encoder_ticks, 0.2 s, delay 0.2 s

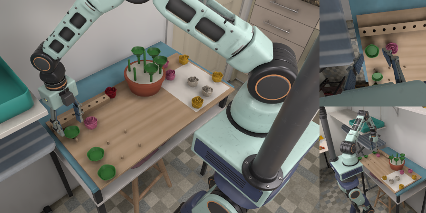R joints -32 55 5 83 -6 43 30, 497 332 865, 0 -1 -100, 17 -98 1, 69. Torso joints 428. Base. Camera -146 531 1586, 50 -49 -72, -67 -74 3
1680,2674,2104,2990,1974,2537,2390,69,428,0,0,2048

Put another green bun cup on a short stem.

1677,2684,2105,2988,1975,2526,2393,69,428,0,0,2048
